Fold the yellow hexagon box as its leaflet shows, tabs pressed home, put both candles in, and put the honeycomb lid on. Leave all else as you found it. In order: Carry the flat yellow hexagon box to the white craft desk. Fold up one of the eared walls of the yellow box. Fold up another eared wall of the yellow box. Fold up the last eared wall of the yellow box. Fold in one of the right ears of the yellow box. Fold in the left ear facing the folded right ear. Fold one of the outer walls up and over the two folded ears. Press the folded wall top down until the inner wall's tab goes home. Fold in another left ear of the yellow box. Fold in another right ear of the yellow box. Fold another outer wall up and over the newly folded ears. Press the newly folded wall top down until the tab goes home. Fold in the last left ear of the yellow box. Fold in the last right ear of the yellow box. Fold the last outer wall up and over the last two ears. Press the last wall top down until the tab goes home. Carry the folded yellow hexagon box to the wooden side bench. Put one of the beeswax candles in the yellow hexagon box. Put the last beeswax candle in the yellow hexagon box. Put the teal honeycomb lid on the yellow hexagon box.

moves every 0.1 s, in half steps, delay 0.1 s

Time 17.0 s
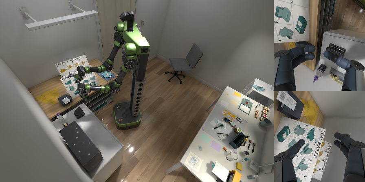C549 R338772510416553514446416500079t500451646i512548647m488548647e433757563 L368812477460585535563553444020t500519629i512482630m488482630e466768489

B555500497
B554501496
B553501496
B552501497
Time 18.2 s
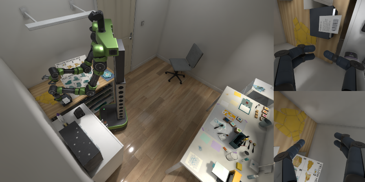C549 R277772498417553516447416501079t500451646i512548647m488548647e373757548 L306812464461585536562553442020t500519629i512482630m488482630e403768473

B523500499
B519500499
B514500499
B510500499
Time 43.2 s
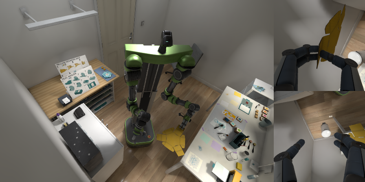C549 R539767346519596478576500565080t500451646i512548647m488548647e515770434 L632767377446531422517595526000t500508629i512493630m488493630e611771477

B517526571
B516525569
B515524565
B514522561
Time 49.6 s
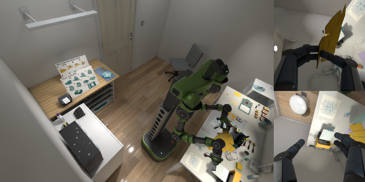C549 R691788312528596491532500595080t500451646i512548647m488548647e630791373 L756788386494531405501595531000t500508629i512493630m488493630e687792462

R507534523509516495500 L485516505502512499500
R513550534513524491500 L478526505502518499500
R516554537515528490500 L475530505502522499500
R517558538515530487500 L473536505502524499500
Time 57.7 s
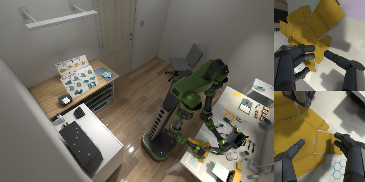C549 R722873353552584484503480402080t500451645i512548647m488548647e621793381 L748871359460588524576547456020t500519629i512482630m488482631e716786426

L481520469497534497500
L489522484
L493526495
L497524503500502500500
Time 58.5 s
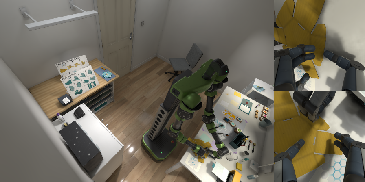C549 R722873353552584484503480402080t500451645i512548647m488548647e621793381 L744878354466589530567546441020t500519629i512482630m488482631e718782417

hold
Lt500501501
hold
R498508501 L498500504
R498510501 L497498505
L494498508t500502502
L491500511
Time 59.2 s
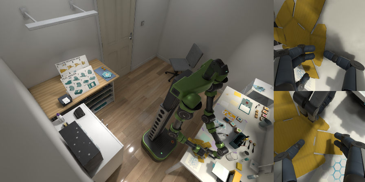C549 R722873353553584484503480402080t500451645i512548647m488548647e621793381 L744878355466589530567545441019t500519629i512482630m488482631e717782418

L491500511
L492500509
L494498508
L494496505
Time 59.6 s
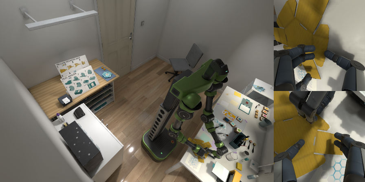C549 R722873353553584485503481402080t500451645i512548647m488548647e622793381 L743878356466589530567545441021t500520630i512482630m488482631e716783420

L494492505t500499500
L495488507t500497499
L494482508
L492478509t500495498
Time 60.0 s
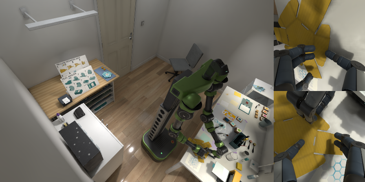C549 R722873353553584485503481402080t500451645i512548647m488548647e622793381 L743876356466589530567545441024t500523631i512482630m488482631e715784421

Rt500499501 L489476512
L486476515t500494497
L483478517
L480480520t500494498
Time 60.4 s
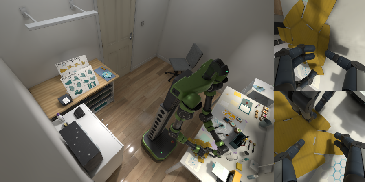C549 R722873353553584485503481402080t500451646i512548647m488548647e622793381 L742872357467589530567545441022t500521630i512482630m488482631e714786424

L477482522
L477484522
L475488524t500500501
L474492522t500501501
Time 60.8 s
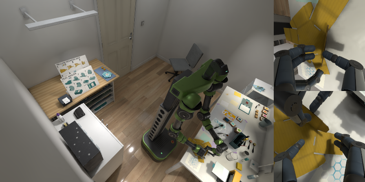C549 R722873353553584485503481402079t500451646i512548647m488548647e622793381 L738869360466589530567545441016t500516628i512482630m488482631e711788429

Rt500499500 L474496522t500501501
L474502522501500502500t500502501
L479508521505500506500
L482512518508500509500t500502500
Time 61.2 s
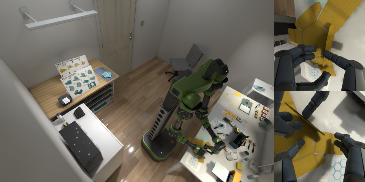C549 R722873353553584485503481402079t500451645i512548647m488548647e622793381 L734868364466589530567546441018t500517629i512482630m488482631e708790434

L486518515509500511500
L489520509510500512500
L494522505510500512500
L495520504509500511500t500501501
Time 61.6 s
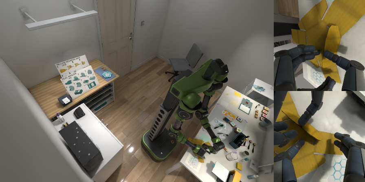C549 R722873353553584485503481402079t500451645i512548647m488548647e622793381 L731871367461585535564553444019t500519629i512482630m488482631e709789433

L495518504508500509500
L498514504507500508500
hold
L500502503t500502501
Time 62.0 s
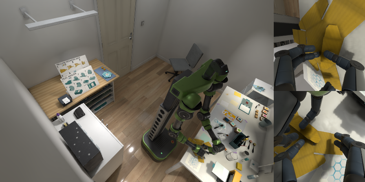C549 R722873353553584485503481402080t500451645i512548647m488548647e622793381 L730874367456581540560559447019t500518629i512482630m488482631e711787428

L502488499
L508472493
L517460486t500503501
L524458479
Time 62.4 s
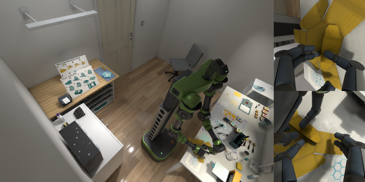C549 R722873353553584485503481402080t500451645i512548647m488548647e622793381 L731872367455580540560560447020t500519630i512482630m488482631e712787427

Rt500499501 L527462477t500499500
L527468477
L517480486
L508490493
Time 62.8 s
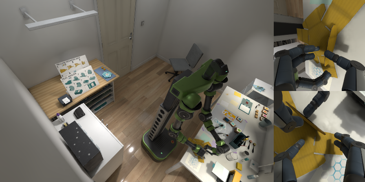C549 R722873353553584485503481402080t500451646i512548647m488548647e622793381 L735865363455580540560560447021t500520630i512482630m488482631e714786424

hold
hold
hold
Rt500499500
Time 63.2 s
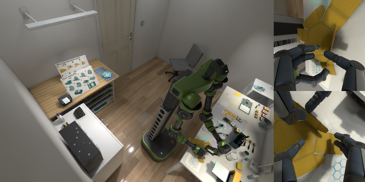C549 R722873353553584485503481402079t500451646i512548647m488548647e622793381 L736864362455580540560560447020t500519630i512482630m488482631e714785423

L500498503500496500500
L501496507500488500500
L499494514501480502500
L498492520503470500500
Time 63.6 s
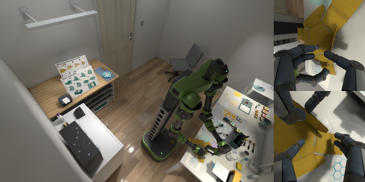C549 R722873353553584485503481402080t500451645i512548647m488548647e622793381 L736864362454580539561560449020t500519630i512482630m488482631e714785424

L498492523503462500500
L499496527503456500500
L498496528504454499500
L496498530504454499500
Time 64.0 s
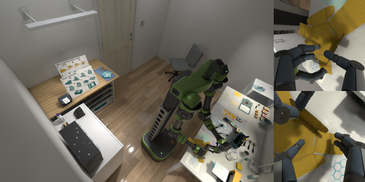C549 R722873353553584485503481402079t500451645i512548647m488548647e622793381 L736863365446579529571561464020t500519630i512482630m488482631e713787429

L496498530504452499500
L496500530504452499500
L498500531504452499500
L496500530503452497500
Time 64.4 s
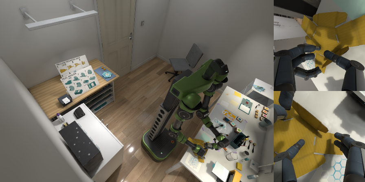C549 R722873353553584485503481402079t500451645i512548647m488548647e622793381 L735862370441579514578561488020t500519630i512482630m488482631e711790437

L495502531505448496500
L493502535505444496500
L494504539506438495500
L494506545505428493500
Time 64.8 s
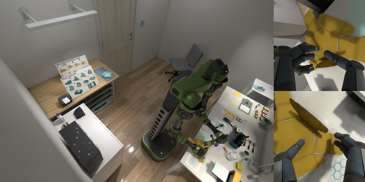C549 R722873353553584485503481402079t500451645i512548647m488548647e622793381 L734863375440580497579559514020t500519630i512482630m488482631e706792445

L492508549506418492500
L489510552507414489500
L489512552507412489500
L487518553507410486500
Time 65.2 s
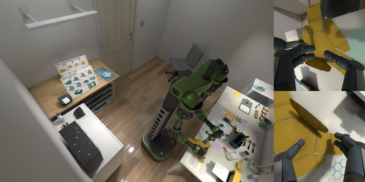C549 R722873353553584485503481402079t500451645i512548647m488548647e622793381 L733864383452583473566555552020t500519630i512482630m488482631e698793457

L488524550507414486500
L488528544507422486500
L492532536505436488500
L495536525503454492500
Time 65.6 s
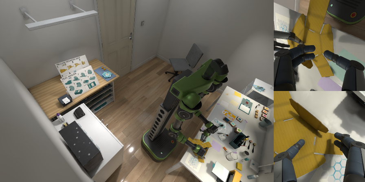C549 R722873353553584485503481402079t500451645i512548647m488548647e622793381 L732868391477588458534548581020t500519630i512482630m488482631e690792469

L496536514502472493500
L498534504500486497500
L500532500
L500528497
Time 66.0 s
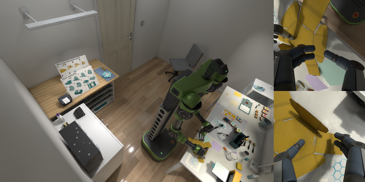C549 R722873353553584485503481402079t500451645i512548647m488548647e622793381 L731874395491589456518545587020t500519630i512482630m488482631e688791473

L499520498
L499512498
hold
Rt500498501
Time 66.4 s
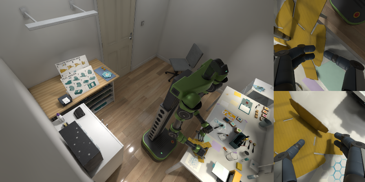C549 R722873353553584485503481402079t500451645i512548647m488548647e622793381 L731878394491589455517546587019t500518629i512482630m488482631e689791472

L499502498
R498510501 Lt500502501
hold
L497500497
L498500494t500503502
L497500490
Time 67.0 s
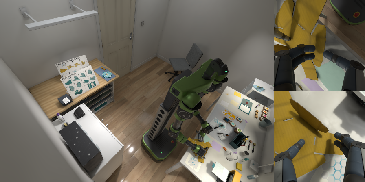C549 R722873353553584485503481402079t500451646i512548647m488548647e622793381 L731878394491589456518545587019t500518629i512482630m488482631e689791472

L498500489
L497500490
Rt500497500 L498498491
L499498493
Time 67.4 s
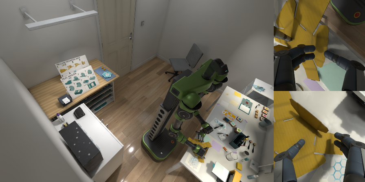C549 R722873353553584485503481402079t500452646i512548647m488548647e622793381 L731878393491589456518545588021t500520630i512482630m488482631e690792471

L499496493
L498492494
Rt500497500 L498486494t500498500
L499480493
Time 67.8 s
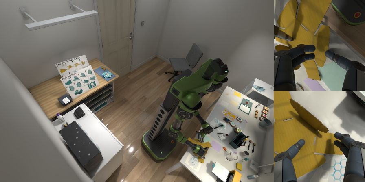C549 R722873353553584485503481402079t500451646i512548647m488548647e622793381 L730877392491589456517545587024t500523631i512482630m488482631e690792471

Rt500497500 L498476491t500496499
L497474487t500495498
L496474483t500494498
Rt500496500 L495474475t500494497
